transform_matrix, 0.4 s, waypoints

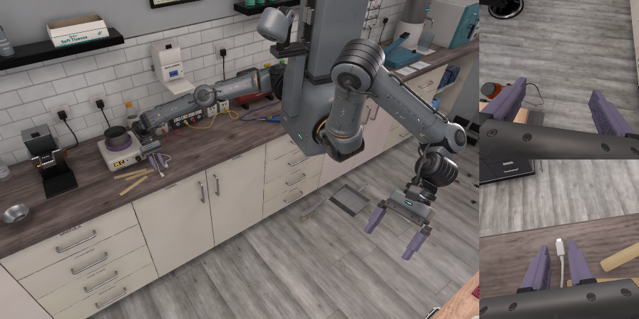R 631 -294 46, -19 62 -76, 96 29 0, 29. L 121 582 387, 62 27 -74, 26 -96 -14, 94. Base. Camera 601 893 1047, -23 -72 -65, -95 32 -2
right matrix: -0.219 0.958 -0.188 0.631 0.732 0.288 0.617 -0.294 0.645 -0.003 -0.764 0.046; gripper: 0.029
left matrix: 0.743 0.260 0.617 0.121 0.108 -0.956 0.273 0.582 0.661 -0.136 -0.738 0.387; gripper: 0.094
base: 0.000 0.000 0.000

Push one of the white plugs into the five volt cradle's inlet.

right matrix: -0.230 0.953 -0.198 0.628 0.729 0.304 0.614 -0.286 0.645 -0.003 -0.764 0.021
